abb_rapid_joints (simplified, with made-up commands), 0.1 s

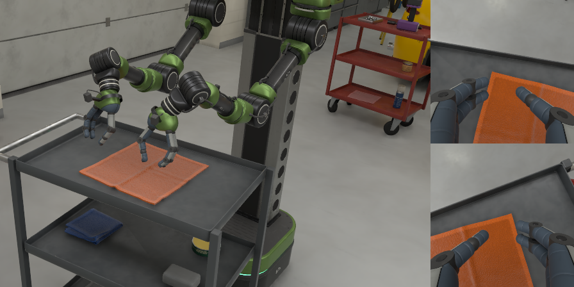R joints -5 51 69 33 -88 103, 811 -106 957, 39 -6 -92, -14 -99 1, 40, tips 0 -29 145, 12 28 146, -12 28 147. L joints -5 48 74 32 -87 107, 802 120 957, 40 8 -91, 21 -98 0, 40, tips 0 29 145, 12 -28 146, -12 -28 147. Torso joints 495. Camera 1776 926 1637, -76 -47 -44, -56 82 8
T_ROB_R: MoveAbsJ [-5.4,50.8,68.7,33.4,-87.6,102.9], v10, fine, tool0;
T_ROB_R: g_MoveTo 40.4;
T_ROB_R: Set_thumb [0.0,-29.3,145.3];
T_ROB_R: Set_index [11.5,28.3,146.3];
T_ROB_R: Set_middle [-11.5,28.0,146.7];
T_ROB_L: MoveAbsJ [-4.7,48.0,74.0,31.7,-87.2,106.6], v10, fine, tool0;
T_ROB_L: g_MoveTo 40.2;
T_ROB_L: Set_thumb [0.0,29.3,145.5];
T_ROB_L: Set_index [11.5,-28.1,146.5];
T_ROB_L: Set_middle [-11.5,-28.0,146.6];
Set_torso [494.8];

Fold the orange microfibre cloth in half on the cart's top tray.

T_ROB_R: MoveAbsJ [-5.4,50.7,68.7,33.4,-87.5,102.6], v10, fine, tool0;
T_ROB_R: g_MoveTo 40.9;
T_ROB_R: Set_index [11.5,28.5,146.3];
T_ROB_R: Set_middle [-11.5,27.9,146.7];
T_ROB_L: MoveAbsJ [-4.6,48.0,74.0,31.8,-87.2,106.4], v10, fine, tool0;
T_ROB_L: g_MoveTo 40.6;
T_ROB_L: Set_thumb [0.0,29.8,145.3];
T_ROB_L: Set_index [11.5,-28.9,146.3];
T_ROB_L: Set_middle [-11.5,-28.4,146.1];
